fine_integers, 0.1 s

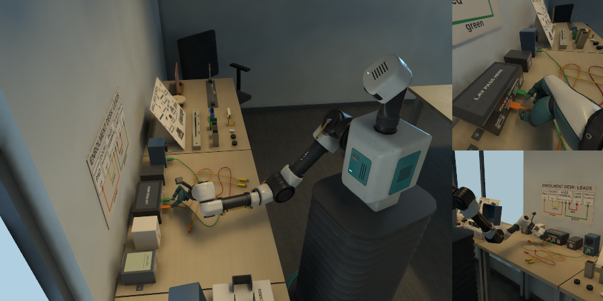R 621 -435 59, 60 -22 -77, -34 -94 0, 14, tips 15 27 124, 15 67 125, 7 43 74, -10 41 65, -21 39 59. Base. Camera 841 603 1048, -34 -75 -58, -91 42 -1
62098,-43452,5850,28056,-4944,10159,1370,1508,2657,12415,1533,6725,12511,661,4330,7425,-977,4095,6458,-2143,3870,5922,0,0,0

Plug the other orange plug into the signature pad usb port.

60931,-43040,6761,28060,-4943,10133,1296,1486,2636,12440,1504,6657,12509,658,4329,7466,-976,4089,6609,-2095,3885,5914,13,7,2
